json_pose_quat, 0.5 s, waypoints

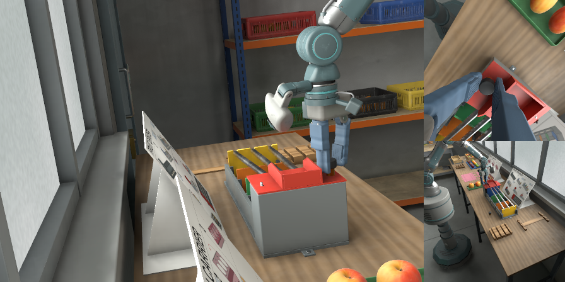R 356 -463 1008, 0 0 -100, 86 -51 0, 26. Base. Camera 1349 -154 1343, -84 -48 -24, -47 87 -11
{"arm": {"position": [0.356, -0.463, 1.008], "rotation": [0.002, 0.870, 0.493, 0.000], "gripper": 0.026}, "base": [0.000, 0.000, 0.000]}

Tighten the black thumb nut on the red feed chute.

{"arm": {"position": [0.342, -0.470, 1.008], "rotation": [0.006, 0.997, -0.070, 0.002], "gripper": 0.000}}
